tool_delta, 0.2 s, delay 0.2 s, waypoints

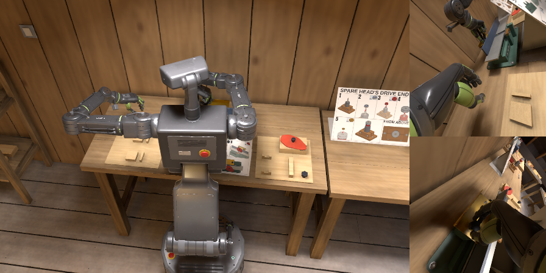R -52 1356 1586, -5 100 0, 100 5 0, 25, tips 14 25 124, 24 65 126, 7 65 125, -10 43 56, -22 42 51. L -412 1334 1505, 23 97 12, -86 26 -43, 24, tips 15 -27 124, 21 -66 126, 5 -66 125, -13 -67 121, -27 -68 110. Base. Camera 1501, -2 72 70, 100 3 0

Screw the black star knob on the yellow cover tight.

R500498498500501515485t506519495i497488496m500492497r500500500l500500500 L500500500500500500501t500500500m500500500r500500500l500500500 B500500500
